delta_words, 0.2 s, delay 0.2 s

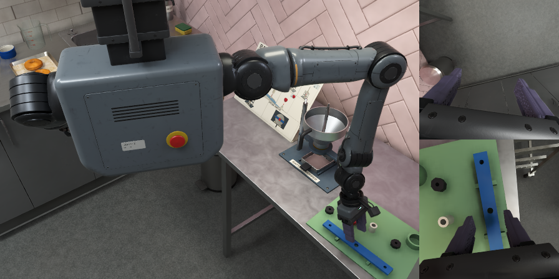R 435 1079 762, 21 94 -26, -77 0 -64, 52. L -466 927 1326, 0 100 0, -99 0 -17, 94. Base. Camera 1159, -2 66 75, 100 3 0

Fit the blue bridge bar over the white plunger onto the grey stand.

R right 9 down 41 near 13 L right 0 B500500500
